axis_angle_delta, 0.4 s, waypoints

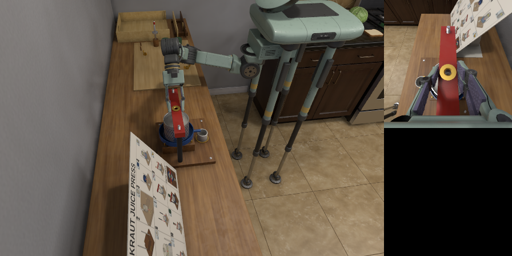R 685 414 223, 0 67 -74, 100 0 1, 40. Base. Camera 743 1206 907, -11 -69 -71, -99 15 1

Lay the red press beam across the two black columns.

position: 0.0 0.0 -0.3; gripper: 3.0
